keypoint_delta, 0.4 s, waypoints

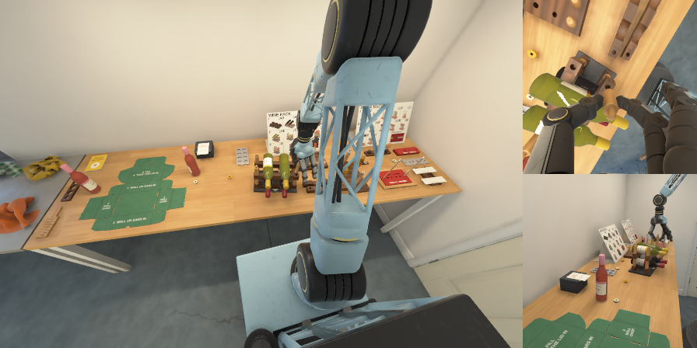R 200 706 619, 3 100 -5, 48 -6 -88, 17, tips 0 -22 175, 30 95 176, 0 19 178, -30 94 176. Base. Camera 922, 0 78 62, 100 0 0

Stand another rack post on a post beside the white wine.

R499523503507499485493500510t500517493i500500500m500473488r500500500
